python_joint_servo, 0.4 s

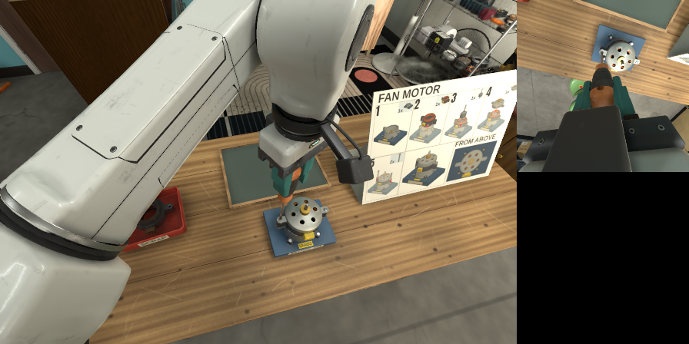R joints -71 81 80 116 -88 -103 -73, 693 90 265, -2 -1 -100, 47 -88 0, 31. Torso joints 485. Base. Head -12 56. Camera 512 181 575, 55 -11 -83, -20 -98 0
arm.servo_j([-1.234, 1.422, 1.398, 2.023, -1.536, -1.799, -1.266])
arm.gripper.move(0.031)
torso.move(0.485)
base.move(0.000, 0.000, 0.000)
head.move(-0.204, 0.973)

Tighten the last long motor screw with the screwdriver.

arm.servo_j([-1.230, 1.415, 1.398, 2.029, -1.510, -1.818, -0.385])
arm.gripper.move(0.000)
head.move(-0.203, 0.973)
